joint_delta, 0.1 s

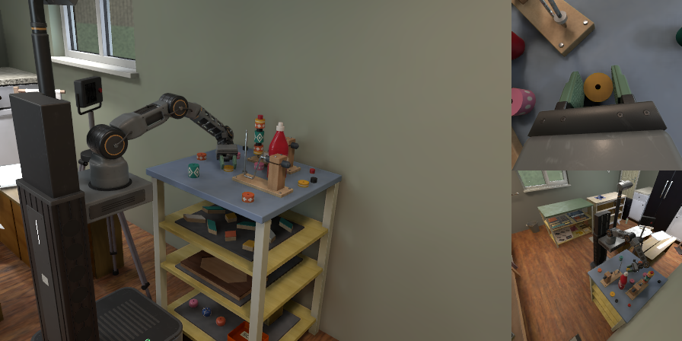R joints 4 64 62 -45 95 -42, 548 -168 933, -53 -67 -51, -78 62 1, 45. Torso joints 532. Base. Camera -695 -1289 1527, 74 58 -35, 63 -78 6

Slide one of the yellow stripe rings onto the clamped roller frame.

R500498501500501499491
